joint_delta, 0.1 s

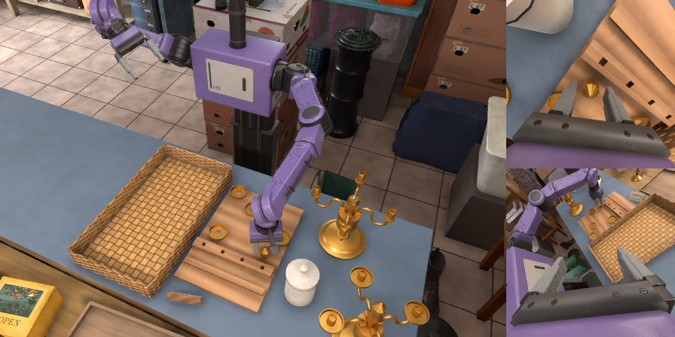R joints 142 68 80 110 119 88 -34, 400 -153 434, 17 74 -66, 88 -41 -24, 94. L joints 100 36 60 50 85 93 9, 648 368 56, 0 0 -100, 45 -89 0, 50. Torso joints 830. Base. Camera 1272 596 1101, -64 -28 -72, -40 92 1

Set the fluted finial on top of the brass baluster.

R500501500501500500500500 L483499504497503481508500 B500500500
